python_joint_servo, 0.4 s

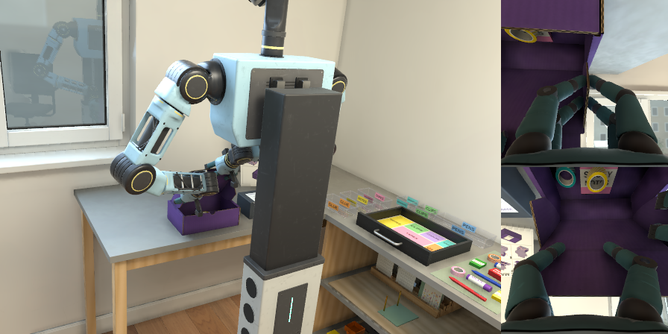R joints 21 26 -83 117 -27 -90 -4, 374 -36 985, 77 -4 -64, 4 100 -1, 52, tips 19 -34 131, 19 34 131, -19 35 131, -19 -34 131. L joints 6 34 -74 107 -46 -68 5, 383 99 912, 85 1 -53, -2 100 -1, 0, tips 19 10 130, 19 -4 130, -19 -7 131, -19 7 130. Torso joints 886. Base. Camera -946 712 1542, 78 -53 -32, -53 -84 9
right.servo_j([0.360, 0.455, -1.454, 2.048, -0.473, -1.578, -0.078])
right.gripper.move(0.052)
right.move_thumb(0.019, -0.034, 0.131)
right.move_index(0.019, 0.034, 0.131)
right.move_middle(-0.019, 0.035, 0.131)
right.move_ring(-0.019, -0.034, 0.131)
left.servo_j([0.100, 0.598, -1.291, 1.860, -0.800, -1.189, 0.089])
left.gripper.move(0.000)
left.move_thumb(0.019, 0.010, 0.130)
left.move_index(0.019, -0.004, 0.130)
left.move_middle(-0.019, -0.007, 0.131)
left.move_ring(-0.019, 0.007, 0.130)
torso.move(0.886)
base.move(0.000, 0.000, 0.000)

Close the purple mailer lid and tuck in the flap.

right.servo_j([0.346, 0.448, -1.551, 1.947, -0.745, -1.543, 0.045])
right.gripper.move(0.053)
right.move_ring(-0.019, -0.035, 0.131)
left.servo_j([0.100, 0.597, -1.292, 1.856, -0.805, -1.188, 0.092])
left.move_thumb(0.019, -0.003, 0.124)
left.move_index(0.020, 0.011, 0.122)
left.move_middle(-0.019, 0.012, 0.120)
left.move_ring(-0.018, -0.011, 0.120)
